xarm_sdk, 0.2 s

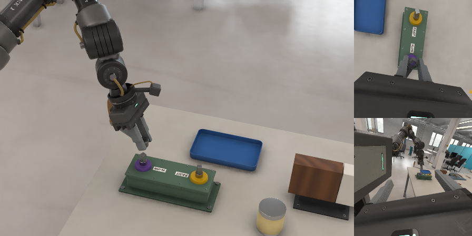R 346 -74 361, -27 96 -7, 86 27 43, 110. L 336 570 141, 37 16 -92, 39 -92 -1, 25. Base. Camera 1176 -216 1086, -54 58 -60, 72 70 3
right.set_servo_cartesian([345.6, -73.9, 360.7, 99.2, -63.9, -172.8])
right.set_gripper_position(850)
left.set_servo_cartesian([336.1, 570.4, 141.1, -179.6, -23.7, 22.8])
left.set_gripper_position(194)
base.move(0.0, 0.0, 0.0)

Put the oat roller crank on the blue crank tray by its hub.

right.set_servo_cartesian([345.6, -74.0, 360.7, 99.2, -63.9, -172.8])
left.set_servo_cartesian([347.1, 595.2, 142.1, -179.5, -23.4, 23.3])
left.set_gripper_position(1)
